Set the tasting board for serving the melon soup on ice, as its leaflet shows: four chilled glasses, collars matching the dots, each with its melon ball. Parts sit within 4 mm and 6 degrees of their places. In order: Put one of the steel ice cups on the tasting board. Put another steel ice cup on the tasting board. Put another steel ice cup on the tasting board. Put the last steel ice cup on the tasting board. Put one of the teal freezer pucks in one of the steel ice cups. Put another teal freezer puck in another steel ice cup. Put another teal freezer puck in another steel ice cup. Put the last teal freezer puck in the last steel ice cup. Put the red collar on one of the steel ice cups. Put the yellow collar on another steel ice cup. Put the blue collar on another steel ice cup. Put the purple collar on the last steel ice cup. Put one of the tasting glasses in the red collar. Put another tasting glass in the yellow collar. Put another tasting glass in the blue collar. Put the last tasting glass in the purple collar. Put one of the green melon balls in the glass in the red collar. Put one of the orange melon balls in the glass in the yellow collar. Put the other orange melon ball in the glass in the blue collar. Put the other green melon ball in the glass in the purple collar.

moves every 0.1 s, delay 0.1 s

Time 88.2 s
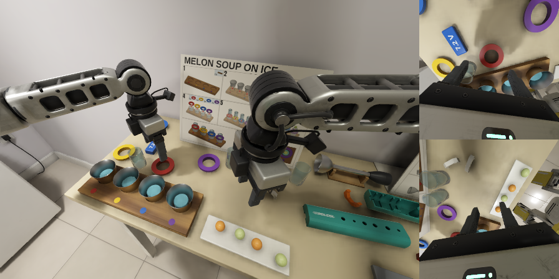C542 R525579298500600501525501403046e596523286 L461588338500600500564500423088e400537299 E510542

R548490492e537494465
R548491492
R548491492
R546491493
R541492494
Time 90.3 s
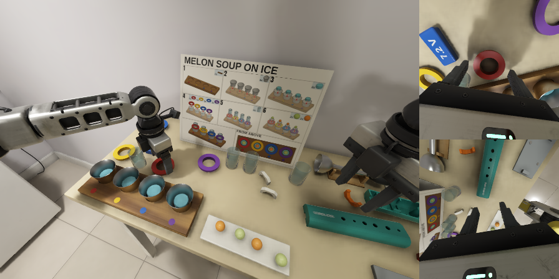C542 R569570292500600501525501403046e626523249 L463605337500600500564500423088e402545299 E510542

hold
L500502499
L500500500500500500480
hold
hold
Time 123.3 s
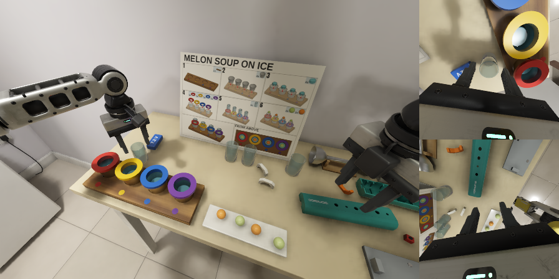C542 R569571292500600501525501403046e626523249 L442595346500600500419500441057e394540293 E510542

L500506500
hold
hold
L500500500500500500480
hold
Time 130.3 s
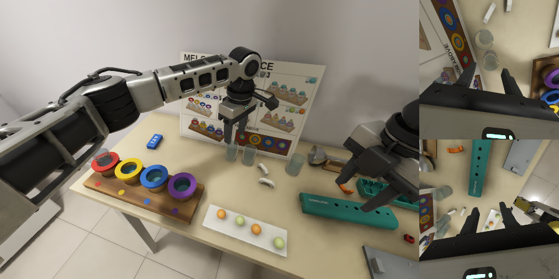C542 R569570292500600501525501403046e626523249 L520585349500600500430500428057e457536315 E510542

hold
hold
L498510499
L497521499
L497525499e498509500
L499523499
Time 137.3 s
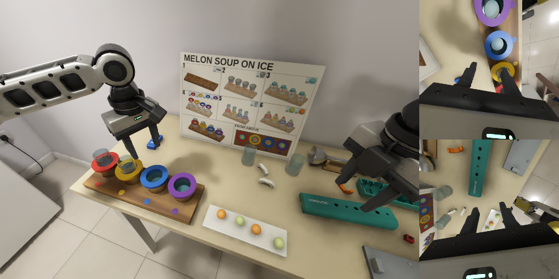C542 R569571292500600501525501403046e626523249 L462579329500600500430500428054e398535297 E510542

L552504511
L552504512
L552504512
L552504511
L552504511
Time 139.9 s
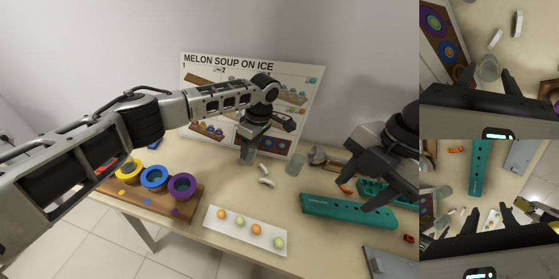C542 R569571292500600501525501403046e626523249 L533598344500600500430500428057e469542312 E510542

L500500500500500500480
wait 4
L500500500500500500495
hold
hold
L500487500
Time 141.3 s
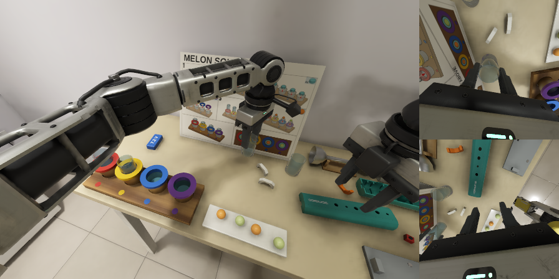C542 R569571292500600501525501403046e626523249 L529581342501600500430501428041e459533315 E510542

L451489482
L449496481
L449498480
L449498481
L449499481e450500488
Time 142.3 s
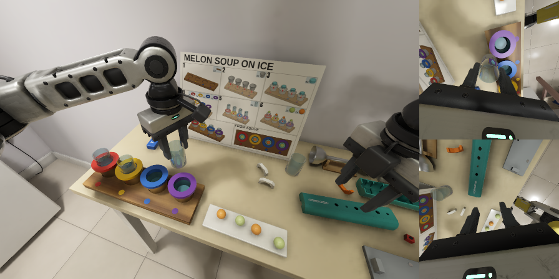C542 R569570292500600501525501403046e626523249 L475575322501600500430501428041e405535302 E510542

L471499489
L480499493
L490500496
hold
hold
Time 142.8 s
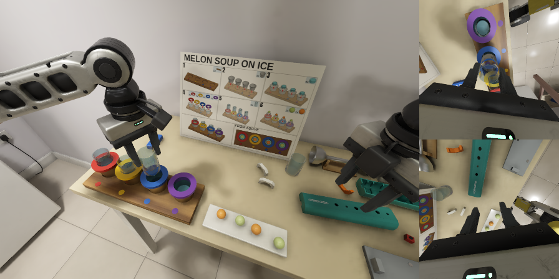C542 R569570292500600501525501403046e626523249 L464575317501600500430500428041e396535296 E510542

hold
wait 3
L499504502
L499509503
L499511502
L499510501
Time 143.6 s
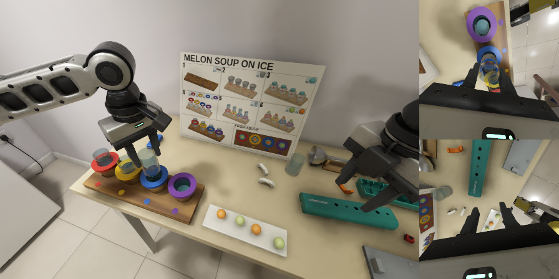C542 R569570292500600501525501403046e626523249 L463577318500600499430500428041e396536295 E510542

L499512500
L500515499
L500518500
L500521500
L500517500
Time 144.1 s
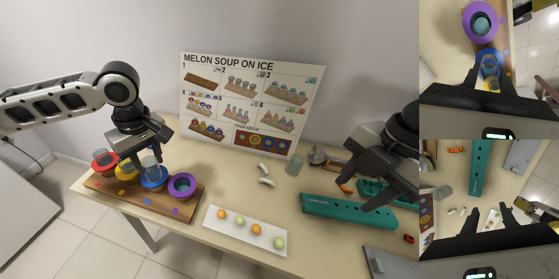C542 R569570292500600501525501403046e626523249 L463586318500600500430500428041e395540294 E510542

L500510500
L500504500
hold
hold
L500500500500500500513
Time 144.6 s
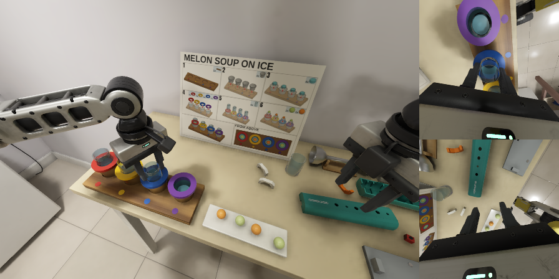C542 R569570292500600501525501403046e626523249 L463590318500600500430500428041e395541294 E510542

hold
hold
hold
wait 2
R500503510500499500511 L500489500e501491502
R500507521 L499476502e502488503
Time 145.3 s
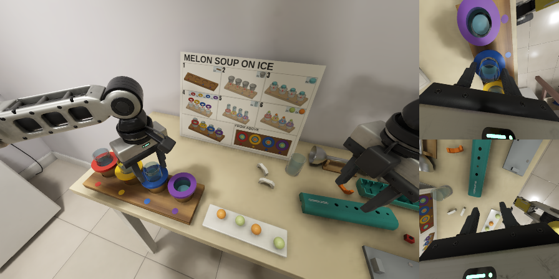C542 R569571292500600501526501403046e626523249 L463589318500600500430500428054e395541294 E510542

R500511530500498500500 L495470513e502489503
R500513537500497500500 L490470526e503488504
R501515542500497500500 L484478537
R501515544500497500500 L481487544
R500515544500496500500 L480492547
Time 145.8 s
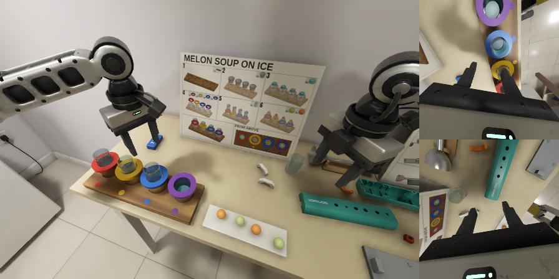C542 R569578314500600500530500405057e619526263 L456575334501600499430500428054e397535296 E510542

R500514542501496500500 L481492546
R501513537501497500500 L483493541
R501510531 L485495535
R500507523500499500500 L489496527
R500505515 L493497518
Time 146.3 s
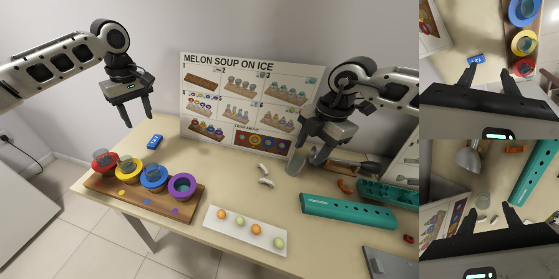C542 R569585332500600499535499406057e611529274 L448572354501600499430500428054e402533301 E510542

R500503508501499500500 L496499509
hold
L500500500
hold
hold
R498509500
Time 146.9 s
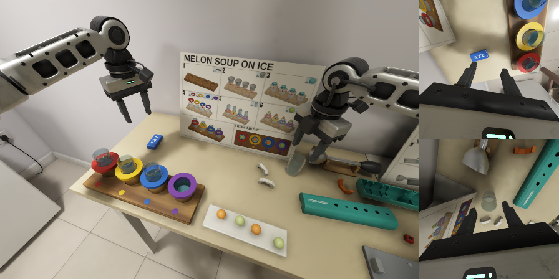C542 R569585334500600500536500407057e610529275 L447571356500600500430500428054e403533301 E510542

R496519500
R497523500
R499521501
R500517500
R500512500
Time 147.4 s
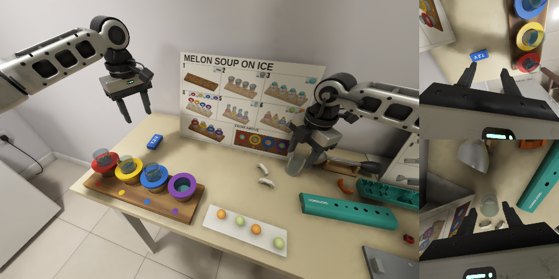C542 R568595334500600500536500407057e609534276 L447571356500600500430500428054e403533301 E510542

R500506500
hold
hold
R500500500500500500481
hold
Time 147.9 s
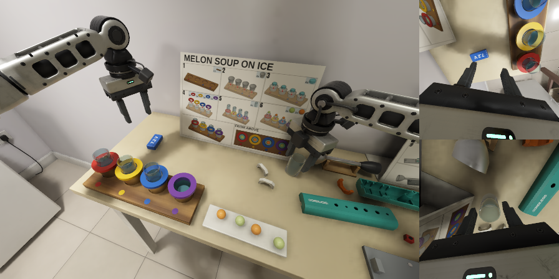C542 R568597334500600500536500407057e609535276 L447571356500600500430500428054e403533301 E510542

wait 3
R500500500500500500496
hold
hold
R500487500
R499473499
R492462498e499480502 Le500501500
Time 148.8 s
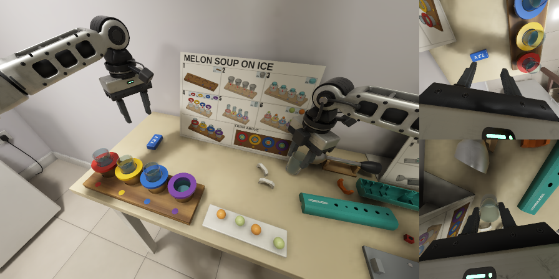C542 R568594334500600500536500407041e609534275 L447571356500600500430500428054e403533301 E510542

R483459496
R469466492
R456478489
R449489487
R447496486
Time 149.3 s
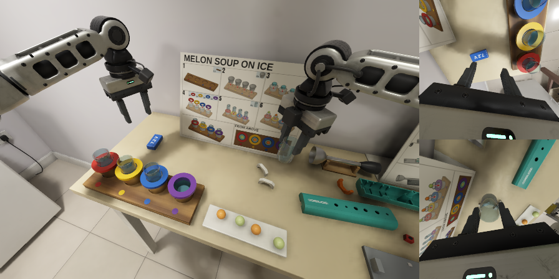C542 R552577330500600500536500407041e605525279 L447571356500600500430500428054e403533301 E510542

R447498486
R447498487
R448498487
R448498486
R447498486
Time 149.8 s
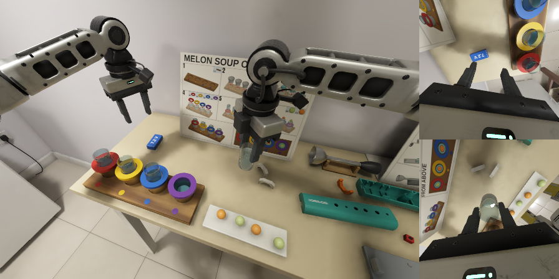C542 R520576322500600500536500407041e585524291 L447571356500600500430500428054e403533301 E510542

R447498487e459493513
R448499487e457494511 Le498496500
R449499487
R453498488
R460498490
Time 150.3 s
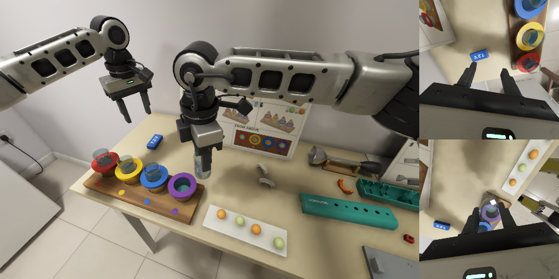C542 R492575314500600500536500407041e562522296 L447571356500600500430500428054e403532301 E510542

R471499492
R480499495
R490499498
hold
hold
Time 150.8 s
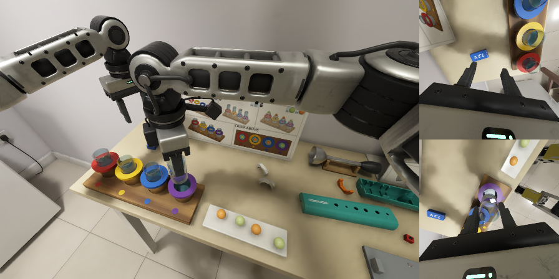C542 R482574312500600500536500407041e553521296 L447571356500600500430500428054e403532301 E510542

hold
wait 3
R501504499
R502508498
R502510498
R501510499
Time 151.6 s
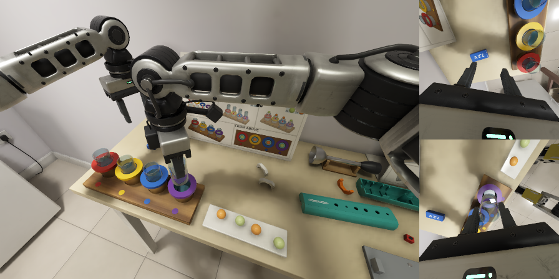C542 R483576311500600500536500407041e553522297 L447571356500600500430500428054e403532301 E510542

R501512500
R501515500
R500519500
R500521500
R500517500
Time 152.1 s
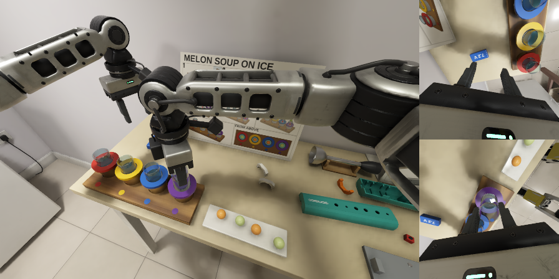C542 R483585311500600500536500407041e554527297 L447571356500600500430500428054e403532301 E510542

R500510500
R500505500
hold
hold
R500500500500500499513
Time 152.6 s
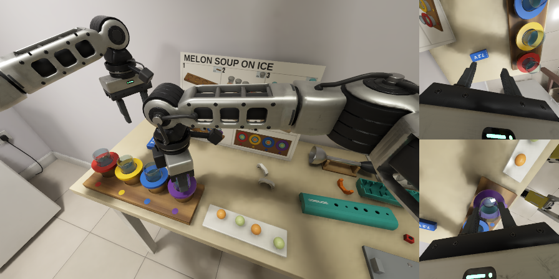C542 R483589311500600500536500407041e554529297 L447571356500600500430500428054e403532301 E510542

hold
hold
hold
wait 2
R500488500
R503476501
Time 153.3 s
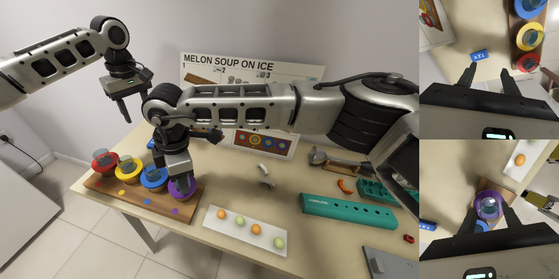C542 R483587311501600500536500407054e553528297 L447571356500600500430500428054e403532301 E510542

R515471505
R528472510 L502500499500500500485
R540481514 L509502492
R547491517 L518503484
R549496517 L527505476
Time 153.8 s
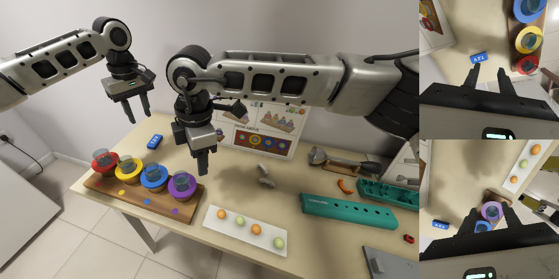C542 R497576316501600500536500407054e564522296 L449572354500600500430500428039e403532301 E510542

R549496517 L535506470
R550495517 L538507466
R550495518 L539506465
R549496518 L539507466
R549496518 L538507466
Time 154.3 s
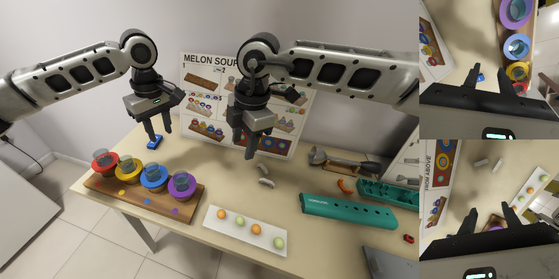C542 R524574326501600500536500407054e585522291 L469575337500600500430500428039e406535303 E510542

R549496517 L538507465e520502511
R548495517 L539507465
R543496515 L539507466
R537497513 L539507466
R527497510500500500500 L538509466
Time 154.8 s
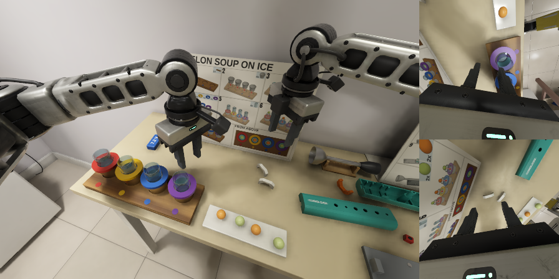C542 R551572336501600500536500407054e600522283 L493580316500600500430500428039e422538311 E510542

R518498507 L538511466500500500500
R509499503 L537513466
L536514468
L532514471
L527514476
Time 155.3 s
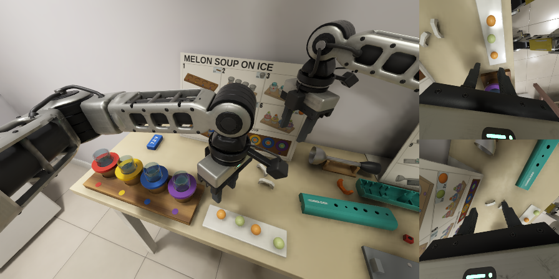C542 R556571338500600500536500407054e601522282 L513587298500600500431500428039e443543315 E510542

L520512483
L513508489
L506504494
hold
hold
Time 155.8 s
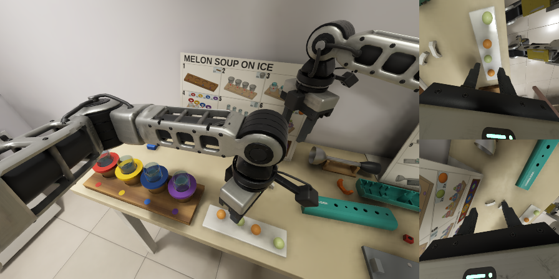C542 R556571338501600500536500407054e601522282 L519591293500600500431500428039e451546314 E510542

L500500500
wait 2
L501512501e500502500
L503525502
L502529502
L501527501
L500520500
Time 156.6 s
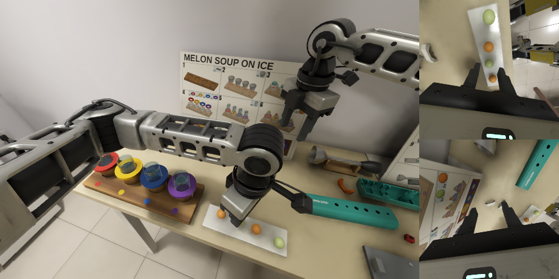C542 R556570338501600500536500407054e601522282 L520600293500600500430500428039e451550313 E510542

L500513500
L500506500
hold
hold
L500500500500500500481
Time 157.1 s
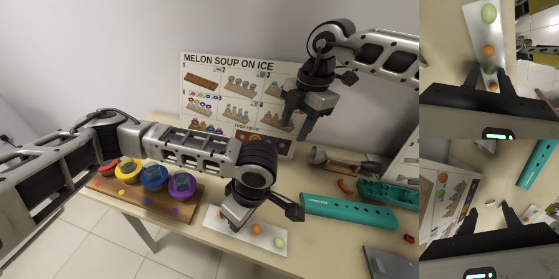C542 R556570338501600500536500407054e601522282 L520605293500600500430500428039e450552313 E510542

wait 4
L500500500500500500497
hold
hold
L500488500
L499476501
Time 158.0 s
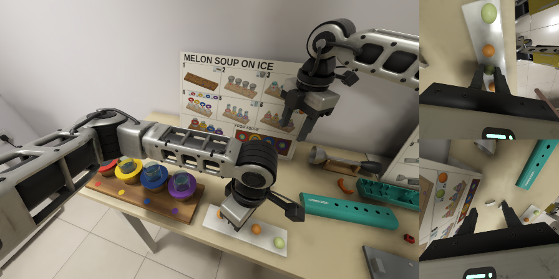C542 R556570338501600500536500407054e601522282 L520604293500600500431500428023e450552313 E510542

L493466503500499500500
L484462506500498500500
L472466511500496500500
L462474515499495500500
L458480517499494500500
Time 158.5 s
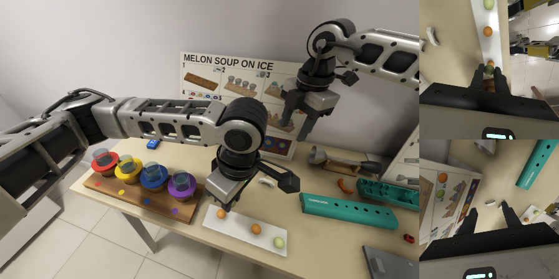C542 R556570338500600500536500407054e601522282 L508585298501600500434500424023e439542314 E510542

L456482517500494501500e454482493
L455486518500494501500e451477489
L454490518500494500500e451483484
L454495518500494500500e451495479
L453498519500494501500e456499476
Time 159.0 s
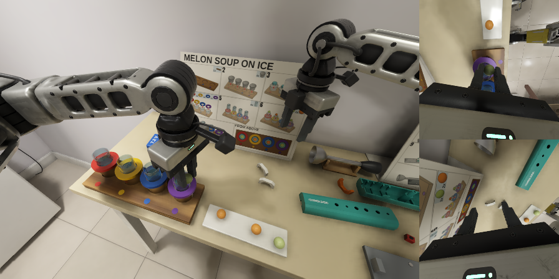C542 R556570338500600500536500407054e601522282 L486578307501600500443501418023e417534309 E510542

R500500500 L453499519500494501500e458497473
L453500519500494501500e461497471
L453499519500494500500
L453500519500494500500
L453500519500494501500
